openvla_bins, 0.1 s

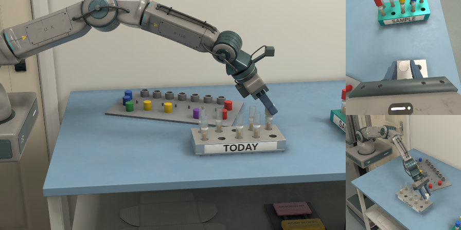R 276 -22 1483, 59 71 38, 13 39 -91, 36. Base. Camera 1492, -1 -93 -38

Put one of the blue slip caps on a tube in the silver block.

126 121 127 128 128 128 83 128 128 128
